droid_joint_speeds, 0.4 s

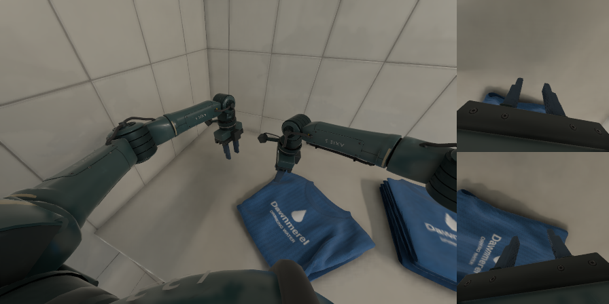R joints 88 10 -101 66 -90 72 -37, 561 -20 895, 10 6 -99, 99 6 11, 56. L joints 75 23 -72 55 -99 88 -86, 600 167 907, -3 -17 -99, 91 -42 5, 40. Torso joints 403. Base. Head 18 40. Camera 110 26 1340, 73 24 -64, 31 -95 0

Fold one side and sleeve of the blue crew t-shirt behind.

[-0.04, -0.06, -0.03, -0.27, 0.00, 0.03, -0.82, 0.49, 0.00, 0.00, 0.00, 0.00, 0.00, 0.00, 0.00, 0.64, 0.000, 0.000, 0.000, 0.000, 0.00, 0.00]
